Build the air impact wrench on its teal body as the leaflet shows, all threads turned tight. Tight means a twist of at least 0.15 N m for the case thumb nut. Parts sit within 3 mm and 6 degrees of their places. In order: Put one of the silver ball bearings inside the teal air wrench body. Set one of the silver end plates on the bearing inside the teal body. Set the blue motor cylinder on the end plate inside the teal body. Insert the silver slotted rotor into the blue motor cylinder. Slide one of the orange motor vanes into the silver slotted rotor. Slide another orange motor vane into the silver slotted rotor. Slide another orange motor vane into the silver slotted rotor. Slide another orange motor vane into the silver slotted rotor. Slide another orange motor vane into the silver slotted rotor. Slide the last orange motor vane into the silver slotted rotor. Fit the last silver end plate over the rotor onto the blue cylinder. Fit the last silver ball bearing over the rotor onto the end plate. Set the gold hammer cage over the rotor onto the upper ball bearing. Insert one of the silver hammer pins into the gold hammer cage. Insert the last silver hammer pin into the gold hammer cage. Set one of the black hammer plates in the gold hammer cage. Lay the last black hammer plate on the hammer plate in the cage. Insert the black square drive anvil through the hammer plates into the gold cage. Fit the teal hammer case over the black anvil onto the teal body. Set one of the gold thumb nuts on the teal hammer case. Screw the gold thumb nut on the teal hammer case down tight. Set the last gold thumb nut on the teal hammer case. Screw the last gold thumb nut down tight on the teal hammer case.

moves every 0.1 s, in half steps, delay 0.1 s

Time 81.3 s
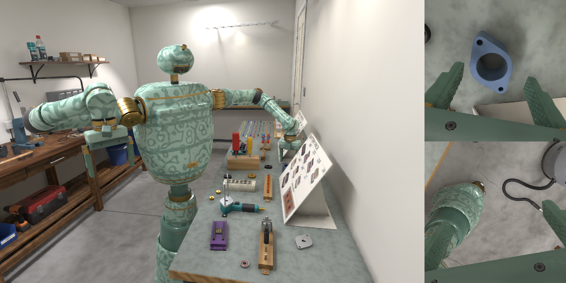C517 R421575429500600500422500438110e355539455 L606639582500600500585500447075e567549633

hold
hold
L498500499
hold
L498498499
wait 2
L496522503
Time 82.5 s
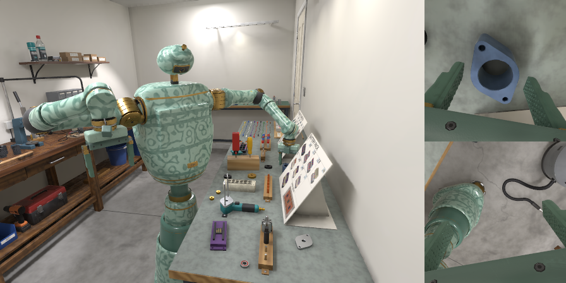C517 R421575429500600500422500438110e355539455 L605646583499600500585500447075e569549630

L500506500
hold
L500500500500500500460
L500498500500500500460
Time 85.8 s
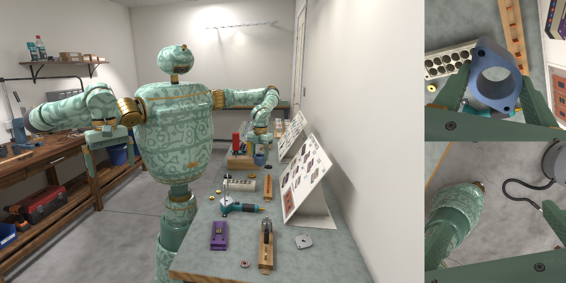C517 R421575429500600500422500438110e355539455 L553613532500600500576500435058e581543600

L425476428499506502500
L425476426499506502500
L425476426499508502500
L424476425499508502500
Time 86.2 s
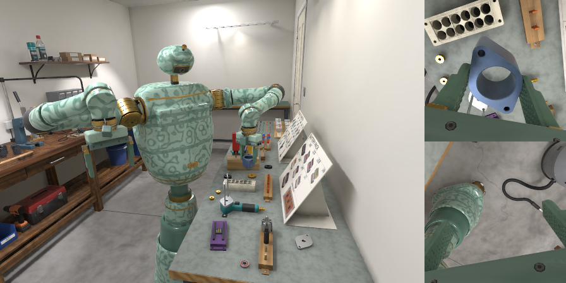C517 R421575429500600500422500438110e355539455 L537608517500600500573500431058e582539575

L425478426498506499500
L427482427498506499500
L433490434499506502500
L442496441499506502500
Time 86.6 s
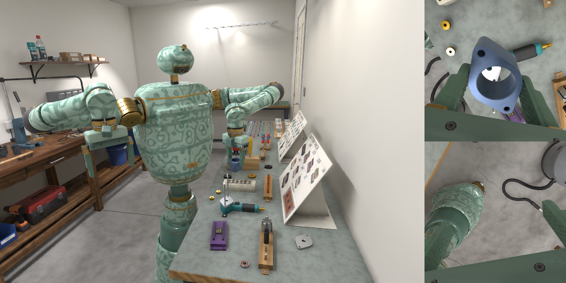C517 R421575429500600500422500438110e355539455 L521605501501600500569500428058e574535552

L455508452
L465518464499502502500
L480514481
hold
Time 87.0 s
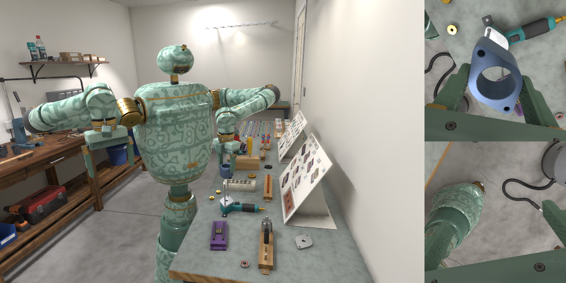C517 R421575429500600500422500438110e355539455 L512608492500600500567500426058e566537538

hold
hold
hold
hold
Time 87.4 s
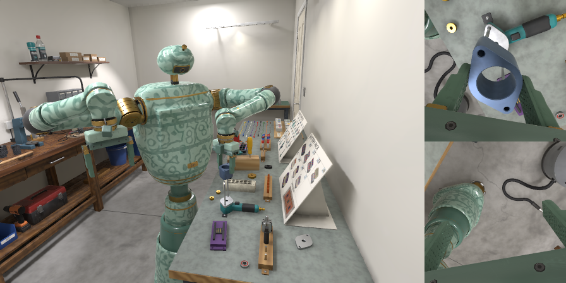C517 R421575429500600500422500438110e355539455 L512608492500600500567500426058e566537538

L500502500500502500500
L500510500
L499512502
L500508500497500501500
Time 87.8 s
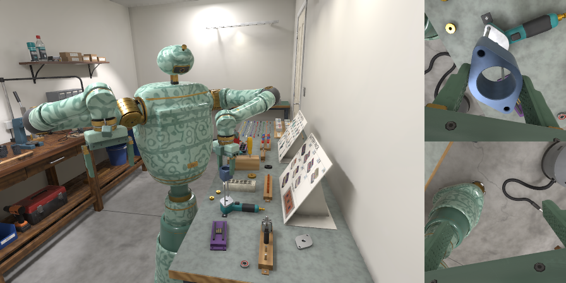C517 R421575429500600500422500438110e355539455 L512610492500600500567500425058e566538538

L502506501
L501500503
hold
hold
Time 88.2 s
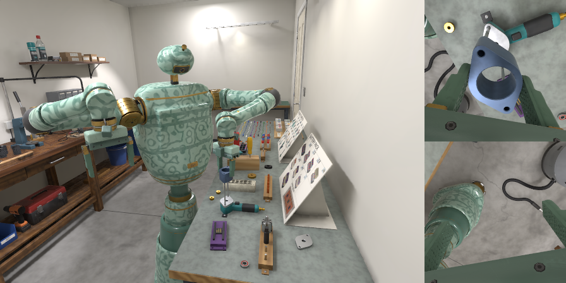C517 R421575429500600500422500438110e355539455 L512612492499600499567500425058e566540538

L502518501
L500544500
L500562500
L500568500
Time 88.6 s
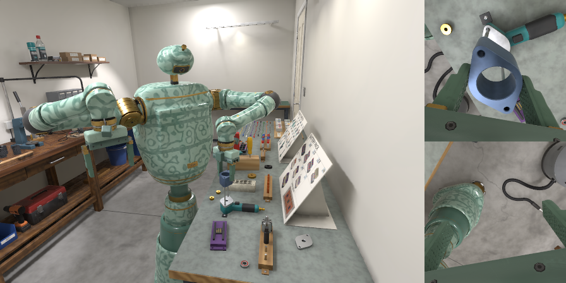C517 R421575429500600500422500438110e355539455 L512618492499600499567500425058e566543537

L500568500
L499566502
L500558500
L500546500
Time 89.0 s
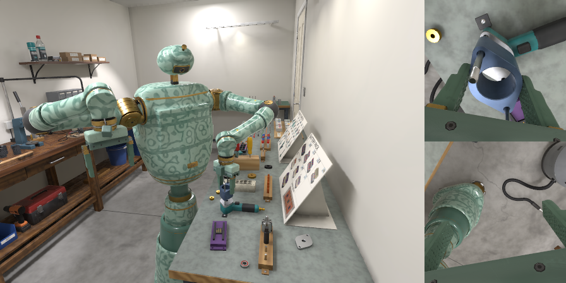C517 R421575429500600500422500438110e355539455 L512634492500600499567500425058e564554536

L499524502
hold
hold
L500502500500500500510
hold
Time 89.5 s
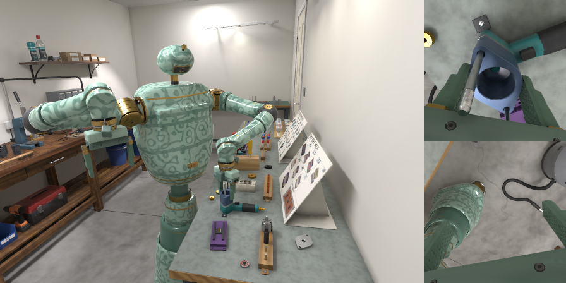C517 R421575429500600500422500438110e355539455 L512638492499600499566500425058e564559537

hold
hold
L499498502
hold
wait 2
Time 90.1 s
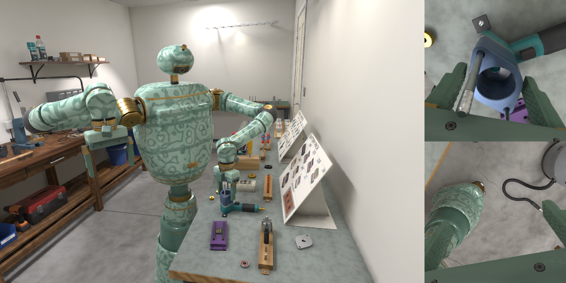C517 R421575429500600500422500438110e355539455 L512639492499600499566500425068e564559536

R500498500
R499496502e501506498 L500498500e503500499
Re504514497 Le506504496
Re505522496 L501498503e509508496
Re505524494 Le509510496
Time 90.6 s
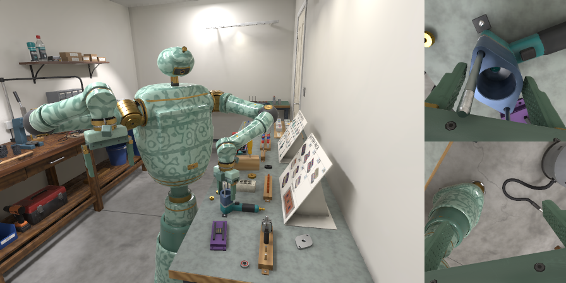C517 R420575429500600500422500438110e355541455 L512639492499600499567500425068e564559536

R500500500e508524493 Le507510495
Re507520495 L500500500e507510495
R500500500 Le505506496
hold
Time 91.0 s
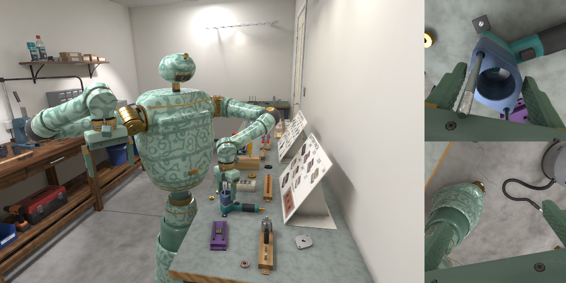C517 R421575429500600500421500438110e357546453 L512639492499600499567500425068e566562535

hold
hold
hold
hold
L499474502
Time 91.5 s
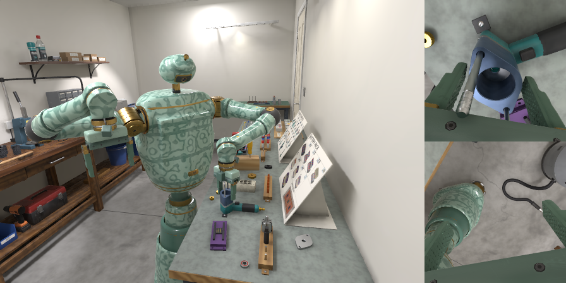C517 R421575429500600500421500438110e357546453 L512639492499600499567500425068e566562535

L499444502
L500416500
L504402497500502500495
L513404484501508498500
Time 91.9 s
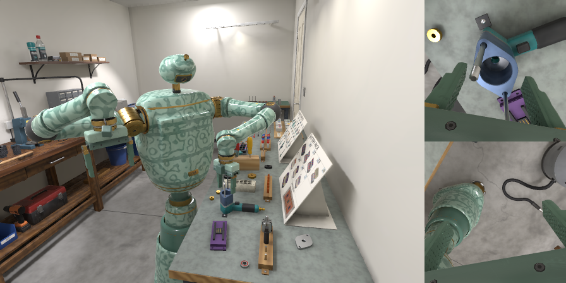C517 R421575429500600500421500438110e357546453 L512628492499600499567499425068e567554536

L525416468503514499484
L543452441503524499500
L558492422500534500489
L564524414500538500500
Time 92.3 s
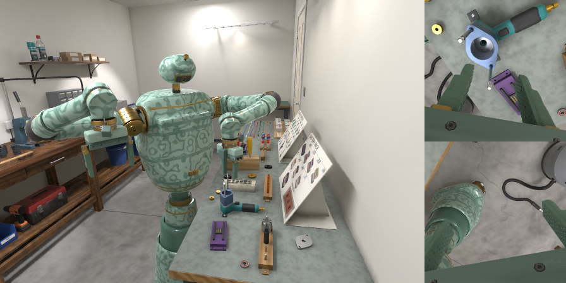C517 R420575429500600500421500438110e357546453 L517611485500600500558500419052e567544536

L563538416498538499489
L562544415499538497500
L561544416499538497500
L562544417496538498500
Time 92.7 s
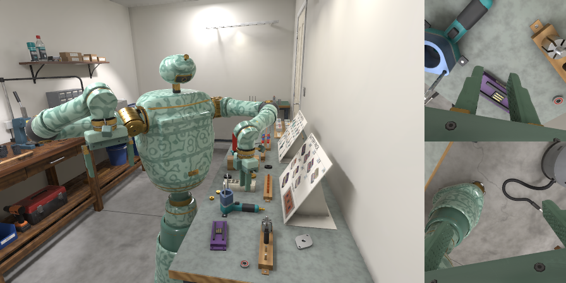C517 R421575429500600500421500438110e357546453 L530618466499600501533501406030e562555530

L561544419496536498500
L552538432497530496500
L538530448497524496500
L521518472
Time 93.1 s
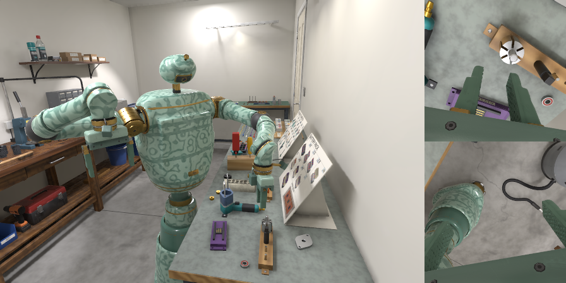C517 R421575429500600500421500438110e357546453 L542626450499600501508501400030e551564521

L507508490498504499500
L503502499
hold
L500504500
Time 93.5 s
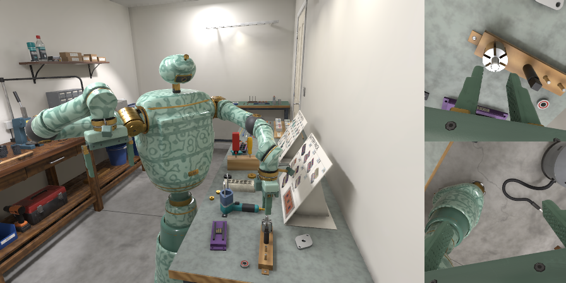C517 R421575429500600500421500438110e357546453 L545628446499600501502501400030e546566518

L502514501499500497500
L504526505
L504532505498500499500
L502532501
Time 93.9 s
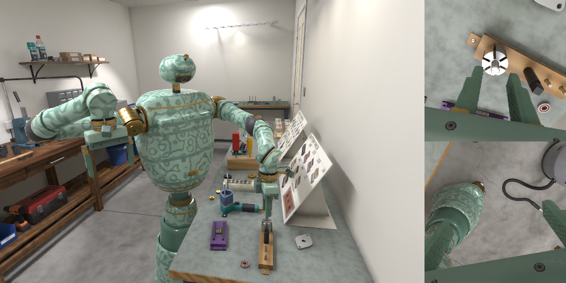C517 R421575429500600500421500438110e357546453 L545631446500600500502500400030e546568518

L499530502
L499526502
hold
L500504500
